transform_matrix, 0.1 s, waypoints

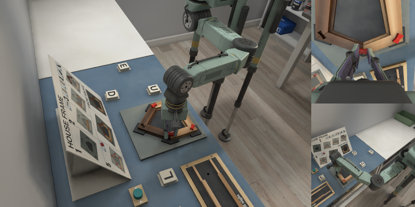R 595 465 54, 1 0 -100, -91 41 0, 21. Base. Camera 895 918 755, -32 -62 -72, -91 42 4
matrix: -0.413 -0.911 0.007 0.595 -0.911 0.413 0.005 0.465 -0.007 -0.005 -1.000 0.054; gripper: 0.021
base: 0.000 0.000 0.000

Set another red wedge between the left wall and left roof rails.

matrix: -0.405 -0.914 0.001 0.595 -0.914 0.405 -0.001 0.465 0.001 -0.001 -1.000 0.049; gripper: 0.000
base: -0.001 0.000 0.000
